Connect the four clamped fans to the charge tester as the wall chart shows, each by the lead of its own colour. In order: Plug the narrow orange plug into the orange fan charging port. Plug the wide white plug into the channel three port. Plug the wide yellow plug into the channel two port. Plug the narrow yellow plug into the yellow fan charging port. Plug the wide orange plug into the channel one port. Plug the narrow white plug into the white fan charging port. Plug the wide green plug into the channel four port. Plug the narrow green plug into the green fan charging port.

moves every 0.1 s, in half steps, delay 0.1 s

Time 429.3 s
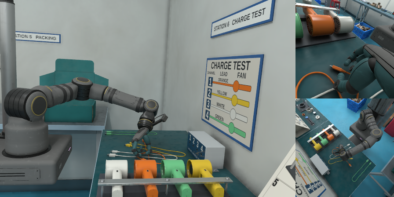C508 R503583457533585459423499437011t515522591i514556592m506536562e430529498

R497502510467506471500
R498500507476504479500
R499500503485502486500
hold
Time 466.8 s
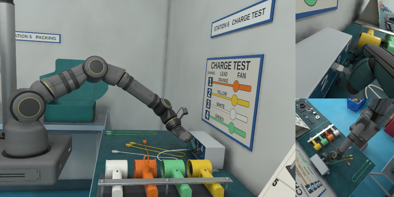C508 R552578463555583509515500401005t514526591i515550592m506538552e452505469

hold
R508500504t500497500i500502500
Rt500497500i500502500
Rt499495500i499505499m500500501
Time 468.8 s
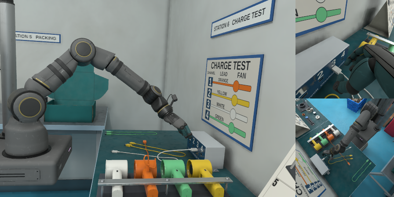C508 R544565468550582527541505409014t514521591i514558591m505537562e442489464

R456504549513412495500
R452508551513410494500
R451510547512410492500e492486477
R446514546512412492500
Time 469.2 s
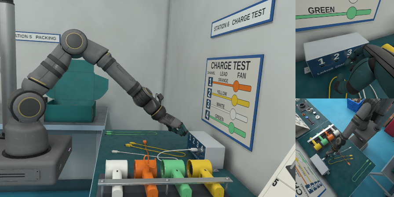C508 R536565477533578554579508440014t514521591i514558591m505537562e436483459

R446514540511412490500
R444516539509412489500
R438516536506412487500
R435516531502412487500
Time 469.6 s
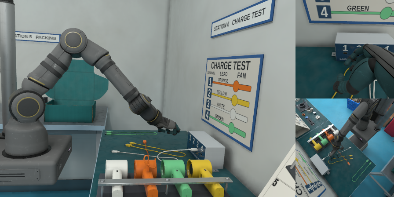C508 R526568484507574567599505485014t514521591i514558591m505537562e437482456

R429516527500412487500
R424514524498412488500
R418512520494412489500
R413508518490412491500
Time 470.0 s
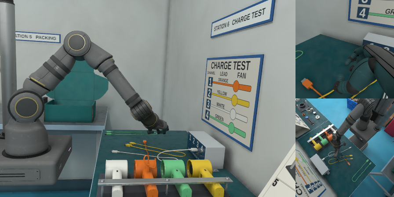C508 R514570489480575564594497533014t514521591i514558591m505537562e441484454

R410506514489412491500
R408504511487414494500
R416514508488422496500e506510517
R430528505489436498500
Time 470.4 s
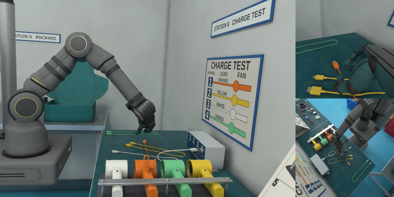C508 R496571491456580541564497576014t514521591i514558591m505537562e443486454

R453548504491456499500
R475560502495474498500
R489556500497488499500
R497542499
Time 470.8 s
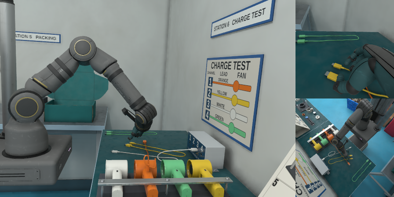C508 R490579491450582528549499587014t514521591i514558591m505537562e445488457

R499524498
hold
hold
hold
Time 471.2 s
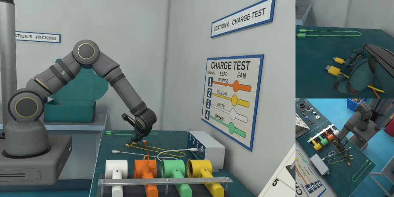C508 R490583491450582528548500588014t514521591i514558591m505537562e448491457

R500500500
hold
R498502501
R493504505500502500500
R488510508500504500500
R482514510
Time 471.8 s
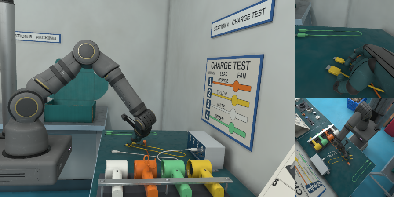C508 R489583492450582528548500588014t514521591i514558591m505537562e448491458

R484520510498504501500
R490522508
R495520504
R498516501
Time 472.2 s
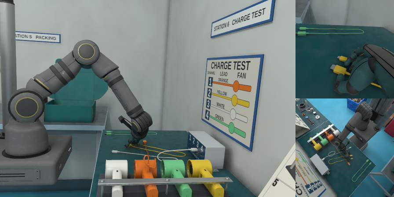C508 R487587493450582528550500587014t514521591i514558591m505537562e447491458

R499510498
hold
hold
hold
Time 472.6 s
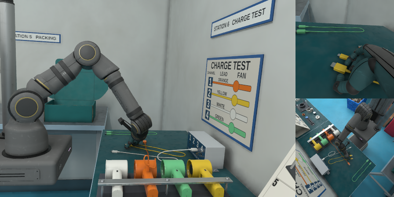C508 R487588493451582529550500586013t514521590i514557591m505537562e448492458

Rt500505500i500496501
hold
Ri500495500
Ri501495500
Ri501495500
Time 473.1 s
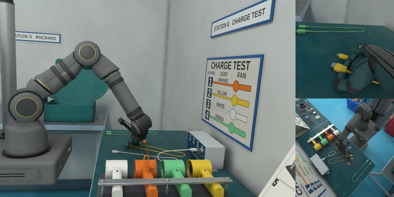C508 R487588493450582528550500587007t515525590i515553591m505537562e448492458

Rt500502500i501495500
R500502500t500499499i500499499
Rt500501499i500498498m500500498
Rt500504498i500496497m500500497
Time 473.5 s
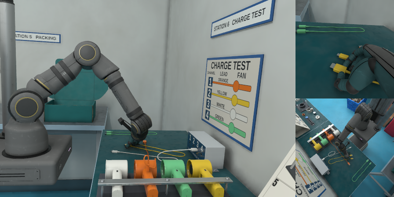C508 R487588493450582528550500587006t515525590i515551591m505537562e448492459

hold
Rt500506499i501495499m500500497
hold
Rm500500497
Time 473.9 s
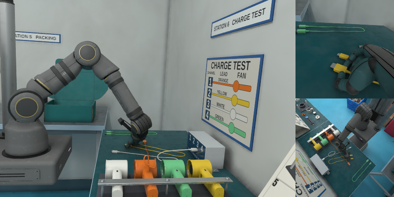C508 R487588493450582528550500587005t515526590i515551591m505537559e448492459

hold
R500500500
R500498500t500505498i500494498m500500498
R500494500
R500488500
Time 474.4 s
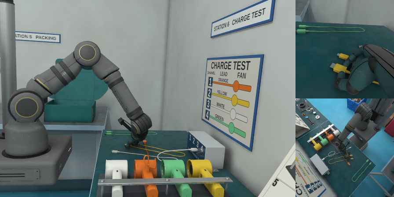C508 R487588493450582528550501587005t515526590i515550592m505537555e448492459

R499482498i501495498m500500498
R499476498t500503499i500497498m500501498
R499474498t500502499i500498498m500501500
R502476499m500500501
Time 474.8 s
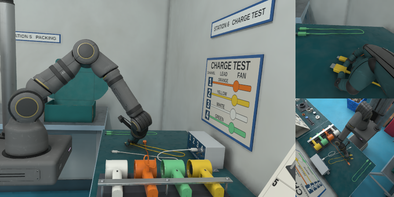C508 R487585493450582528550501587006t515526590i515551592m505538553e446490458

R502480499m500500502
hold
hold
hold
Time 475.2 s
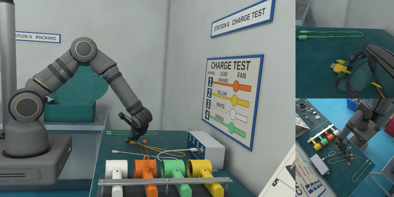C508 R487582493450582528550501587006t515526590i515551591m505537555e445489458

hold
R499486498t501503499i501497499
R499468498t501504499i501496499
R499438498i501495498m500500499
R502416499501502502500t500505498m500500498e456464490
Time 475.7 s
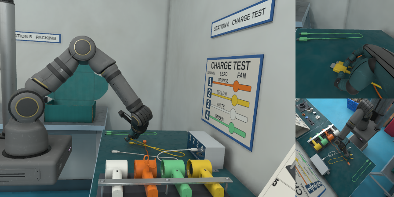C508 R487580493450582528550501587006t515526590i515551592m505538555e444488457

R509412497499510503500e454464489
R517428494497522503500
R535468490492540503500
R549506487489558504500
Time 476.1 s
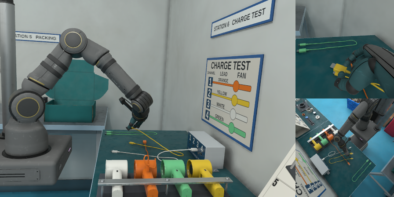C508 R488567493452582531556502583005t515526590i515551592m505538553e437482455

R560530483484572503500
R563536480484578503500i501494498m500500499
R562530478485582499500t501507498i501493497
R560520477486584496500t501508497i501492496
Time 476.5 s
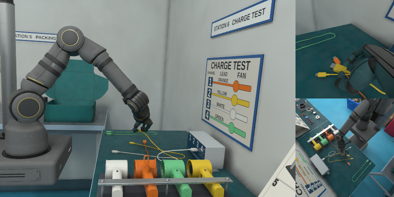C508 R498571491464584541583509555005t515526590i515550592m505538553e435481455

R557506476485584494500t501509496i502491495
R555492475487586494500t501510496i502490495
R550482474490584491500t501511495i502489494
R546474473492582488500
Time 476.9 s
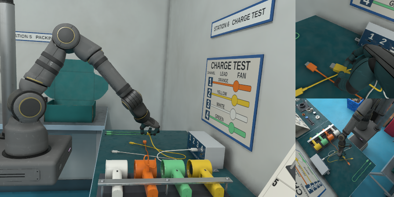C508 R508572488487588546599509511005t515526590i516550592m505538552e431479455

R538474476494572489500
R531476481496560489500
R528476484499550490500e492494494
R524478485499546492500t501510496i502491495
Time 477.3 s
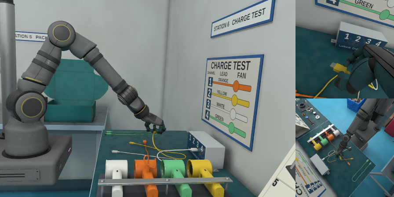C508 R516568484512589544595502469005t515526590i515550592m505538552e426477455

R525478481499554492500t500506497i501494497
R530474477501566491500t500505498i501495498
R533472474504578488500i501495497
R536472470506582487500t500507497i501494496
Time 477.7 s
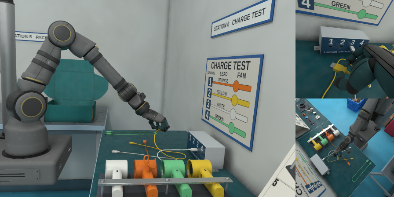C508 R521564480531588537579499439005t515526590i515550592m505538552e426477457

R536478469506584487500t500508497i501492496
R536482469506586487500t501509496
R536490470509584489500t501510496i502490495
R537498472509578489500t501511495i502489494
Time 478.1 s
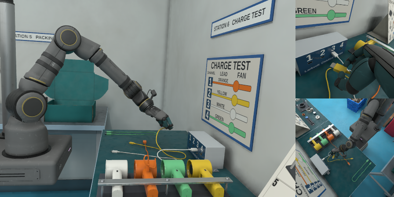C508 R528560475551583521542498409005t515526590i515550592m505538552e430481463

R539522478507562491500
R542548486504544494500
R545570495
R546580499502512499500
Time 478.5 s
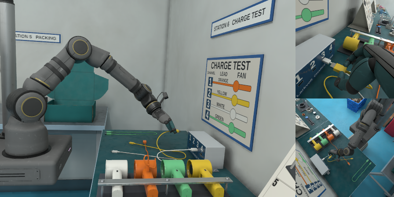C508 R534565472558581509515500401005t515526590i515550592m505538552e437487468

R545572501
R543556502
R535536503
R526520502t501510496i502490495
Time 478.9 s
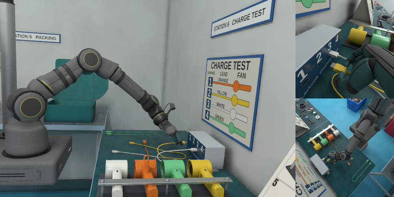C508 R542576473558581507512500401005t515526590i515550592m505538552e446499472

R515510501t501509496i502491495
Rt500506498i501494497
Rt500505498i501495497
hold
